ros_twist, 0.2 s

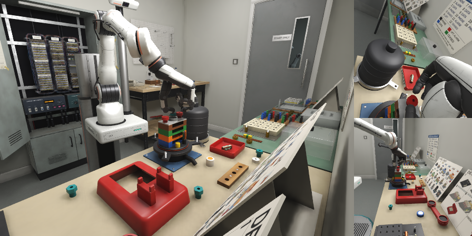R 588 89 171, 2 3 -100, 40 91 3, 15, tips 25 41 154, 24 93 156, 9 62 105, -14 57 94, -30 55 84. Base. Camera 1123 -361 361, -74 61 -29, 63 77 1

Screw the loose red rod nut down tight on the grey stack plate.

twist: {linear: {x: 0.003, y: 0.001, z: -0.008}, angular: {x: 0.03, y: 0.00, z: 1.63}}
gripper: {position: 0.014}
thumb: {thumb_x: 0.000, thumb_y: 0.010, thumb_z: 0.000}
index: {index_x: 0.003, index_y: -0.012, index_z: 0.001}
middle: {middle_x: 0.000, middle_y: 0.000, middle_z: 0.000}
ring: {ring_x: 0.000, ring_y: 0.000, ring_z: 0.000}
little: {little_x: 0.000, little_y: 0.000, little_z: 0.000}
cmd_vel: {linear: {x: 0.000, y: 0.000}, angular: {z: 0.00}}
